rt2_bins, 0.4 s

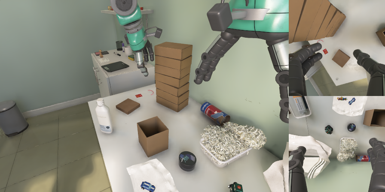R 685 -198 321, 0 0 -100, -10 100 0, 126, tips 0 -75 146, 12 74 147, -12 74 147. L 689 179 250, 33 18 -93, -55 -76 -34, 65, tips 0 43 146, 12 -39 147, -12 -39 147. Camera 458 -348 458, 32 80 -52, 91 -40 -6

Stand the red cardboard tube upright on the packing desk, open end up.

0 128 128 128 128 128 128 0 128 128 128 128 128 128 128 128 128 157 80 111 152 112 74 135 128 121 128 128 130 128 128 130 128
